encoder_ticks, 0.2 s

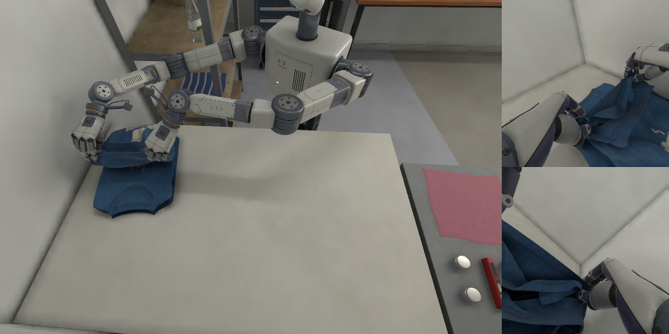R joints 78 42 -54 45 102 -45 -49, 808 -378 944, 49 15 -86, 72 48 50, 1, tips 19 41 125, 21 58 127, 3 55 127, -13 48 122, -27 49 109. L joints 97 -14 -88 51 57 -67 94, 677 -224 946, 16 -39 -91, -97 -24 -7, 1, tips 15 -42 122, 16 -59 125, 4 -57 125, -13 -52 122, -28 -54 109. Torso joints 541. Base. Camera 891 364 1641, -43 -33 -84, -58 81 -2
2936,2524,1435,2563,3211,1534,1489,1,19,41,125,21,58,127,3,55,127,-13,48,122,-27,49,109,3156,1886,1042,2628,2696,1289,3114,1,15,-42,122,16,-59,125,4,-57,125,-13,-52,122,-28,-54,109,541,0,0,2048

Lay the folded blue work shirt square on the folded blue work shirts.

2974,2456,1426,2447,3207,1484,1441,0,20,81,101,19,31,115,5,41,119,-13,47,122,-27,49,109,3142,1884,1030,2604,2686,1298,3096,0,20,-75,103,20,-36,115,5,-47,120,-13,-51,122,-28,-54,109,541,0,0,2048
